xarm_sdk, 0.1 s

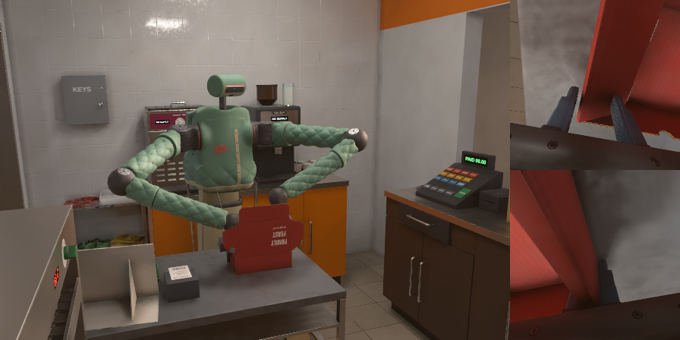R 609 -120 22, -40 2 -92, -4 -100 0, 9. L 615 106 75, -2 0 -100, -6 -100 0, 43. Base. Camera 2336 -550 775, -93 30 -19, 31 95 -2
right.set_servo_cartesian([609.5, -120.4, 22.1, -179.9, 23.6, -2.4])
right.set_gripper_position(73)
left.set_servo_cartesian([615.0, 106.5, 74.6, -180.0, 0.9, -3.2])
left.set_gripper_position(336)
base.move(0.0, 0.0, 0.0)

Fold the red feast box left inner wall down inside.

right.set_servo_cartesian([607.6, -121.1, 18.8, -180.1, 26.1, -2.4])
right.set_gripper_position(60)
left.set_servo_cartesian([613.7, 105.2, 58.3, -179.8, 7.9, -3.2])
left.set_gripper_position(282)
